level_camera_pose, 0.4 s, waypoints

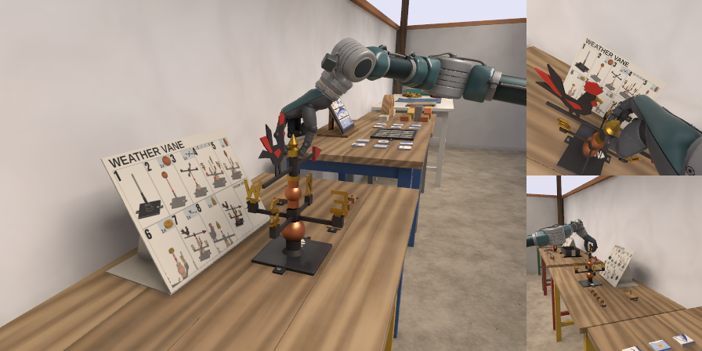R 65 174 798, -10 98 -18, -90 -1 44, 21, tips 15 30 123, 24 67 125, 6 66 124, -10 40 63, -21 39 57. Base. Camera 429, -1 28 96, 100 2 0
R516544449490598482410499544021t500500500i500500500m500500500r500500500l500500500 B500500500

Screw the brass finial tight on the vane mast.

R516543449479597493462498593006t502514496i499490498m501494498r500500496l500501496
